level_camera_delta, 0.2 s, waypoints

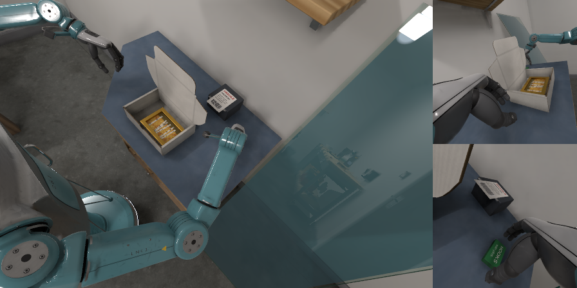R 166 685 362, -1 100 1, 52 0 85, 83, tips 15 -2 124, 21 95 125, 4 96 125. L -311 595 594, 27 87 -41, -96 25 -11, 29, tips 15 -25 124, 21 -69 125, 4 -69 125. Base. Camera 735, 14 88 45, 99 -16 0

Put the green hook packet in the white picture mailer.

R505504505500502498501t500500500m500500500 L490497506495492501500t500500500i500501500m500500500 B500500500
